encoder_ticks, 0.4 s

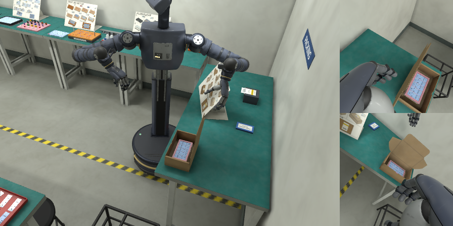R joints 38 71 -21 128 102 -79 -20, 389 -240 1144, 0 0 -100, 38 93 0, 46, tips 15 16 124, 21 77 126, 4 77 125, -13 77 121, -27 79 109. L joints 45 66 -27 114 77 -81 83, 514 277 1151, 0 -66 -75, -81 -44 39, 92, tips 15 7 124, 21 -100 125, 4 -101 125, -13 -101 122, -28 -100 105. Torso joints 791. Base. Camera 1585 -7 1956, -76 4 -65, 1 100 5
2482,2860,1813,3500,3209,1150,1826,46,15,16,124,21,77,126,4,77,125,-13,77,121,-27,79,109,2560,2800,1736,3347,2928,1121,2988,92,15,7,124,21,-100,125,4,-101,125,-13,-101,122,-28,-100,105,791,0,0,2048

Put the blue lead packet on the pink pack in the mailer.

2482,2859,1812,3500,3208,1150,1825,46,15,16,124,21,77,125,4,77,125,-13,78,121,-27,80,109,2322,2980,1822,3261,3128,1352,2619,91,15,6,124,21,-100,125,4,-100,125,-13,-101,122,-28,-100,105,791,0,0,2048
